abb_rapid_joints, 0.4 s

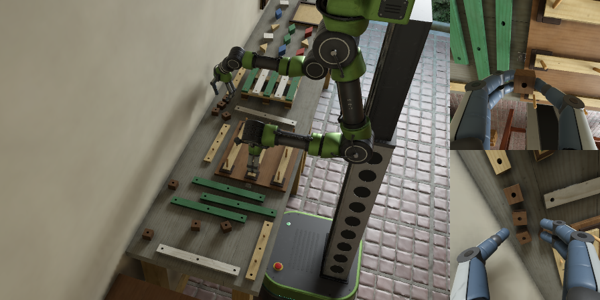R joints 3 4 84 -13 -50 -160, 554 -263 935, -1 0 -100, -95 31 1, 50, tips 0 -35 146, 12 33 146, -12 33 146. L joints 0 -25 115 38 -90 90, 297 159 958, 0 4 -100, -1 -100 -4, 25, tips 0 20 144, 12 -22 146, -12 -22 146. Torso joints 837. Base. Camera 62 1356 2231, 20 -68 -70, -96 -29 0
T_ROB_R: MoveAbsJ [2.9,4.3,84.0,-12.5,-50.4,-160.1], vmax, fine, tool0;
T_ROB_R: g_MoveTo 50.4;
T_ROB_R: Set_thumb [0.0,-34.8,145.5];
T_ROB_R: Set_index [11.5,32.8,146.2];
T_ROB_R: Set_middle [-11.5,32.6,146.2];
T_ROB_L: MoveAbsJ [-0.1,-25.3,115.1,37.5,-90.0,89.7], vmax, fine, tool0;
T_ROB_L: g_MoveTo 25.3;
T_ROB_L: Set_thumb [0.0,20.4,144.2];
T_ROB_L: Set_index [11.5,-21.9,146.1];
T_ROB_L: Set_middle [-11.5,-22.0,146.1];
Set_torso [836.6];
Set_base [0.0,0.0,0.0];

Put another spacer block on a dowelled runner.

T_ROB_R: MoveAbsJ [3.2,5.2,82.2,-13.0,-49.0,-159.7], vmax, fine, tool0;
T_ROB_R: g_MoveTo 50.5;
T_ROB_R: Set_thumb [0.0,-35.0,145.5];
T_ROB_R: Set_index [11.5,32.9,146.2];
T_ROB_R: Set_middle [-11.5,32.9,146.2];
T_ROB_L: MoveAbsJ [-14.1,-37.9,121.1,38.0,-77.3,95.4], vmax, fine, tool0;
T_ROB_L: g_MoveTo 10.7;
T_ROB_L: Set_thumb [0.0,-10.1,128.4];
T_ROB_L: Set_index [11.5,5.1,135.1];
T_ROB_L: Set_middle [-11.5,5.0,135.1];
Set_base [0.2,0.1,0.0];
